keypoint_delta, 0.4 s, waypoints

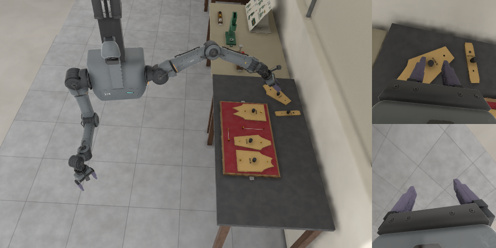R -520 1757 945, 16 98 -10, -63 3 -77, 94. L 689 1429 1520, 71 71 -3, -4 -1 -100, 42. Base. Camera 2315, 4 77 63, 100 -5 0

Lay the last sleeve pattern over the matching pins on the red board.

R500500500 L525557503500502502499501502 B500500500
